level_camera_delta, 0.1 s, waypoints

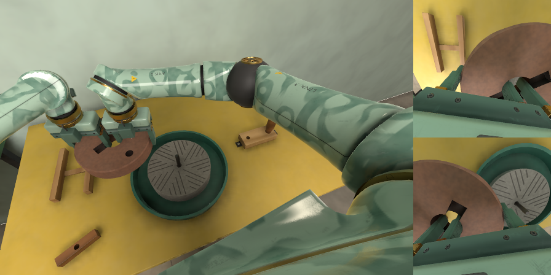R -205 470 327, -1 100 0, 99 1 12, 77. L -337 469 312, -1 100 0, 99 1 10, 77. Base. Head -27 54. Camera 1406, 0 81 59, 100 0 0

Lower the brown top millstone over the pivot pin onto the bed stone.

R498494499499502499490 L501493500500499500490 B486464500
